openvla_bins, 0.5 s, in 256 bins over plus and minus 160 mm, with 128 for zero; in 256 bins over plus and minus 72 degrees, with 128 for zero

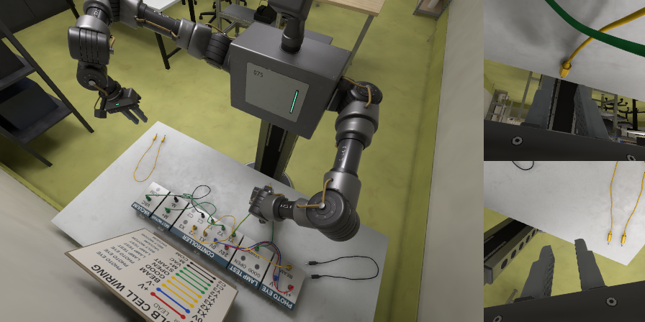R -374 -152 791, 24 47 85, -97 15 20, 26. L 118 133 980, 23 -18 96, -93 -31 17, 26. Base. Camera 946, 3 -53 -84

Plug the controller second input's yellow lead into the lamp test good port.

128 128 128 128 128 128 59 135 124 158 128 127 128 59 128 128 128
